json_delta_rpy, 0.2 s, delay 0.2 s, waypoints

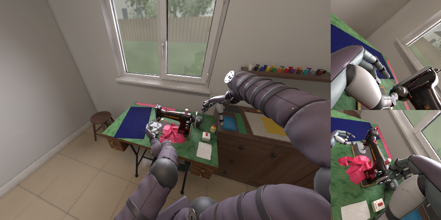R 356 -491 363, 0 0 -100, 100 0 0, 114, tips 15 -24 137, 21 109 141, 4 109 141, -13 110 136, -28 111 118. L 691 -270 128, 70 -71 -2, -71 -70 2, 18, tips 15 -17 140, 15 -67 140, 7 -35 80, -9 -32 70, -22 -32 63. Camera 50 -43 757, 72 -37 -59, -45 -89 0

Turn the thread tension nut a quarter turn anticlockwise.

{"right": {"position": {"x": 0.0, "y": 0.0, "z": 0.3}}, "left": {"position": {"x": 14.7, "y": -17.0, "z": -5.9}, "rotation": {"roll": -1.1, "pitch": -0.1, "yaw": 0.6}, "thumb": {"thumb_x": 0.1, "thumb_y": 0.0, "thumb_z": 0.0}, "index": {"index_x": -0.6, "index_y": 0.4, "index_z": 0.1}, "middle": {"middle_x": 0.0, "middle_y": 0.0, "middle_z": -0.1}, "ring": {"ring_x": -0.4, "ring_y": -0.4, "ring_z": 0.1}, "little": {"little_x": 0.0, "little_y": 0.0, "little_z": 0.1}}}
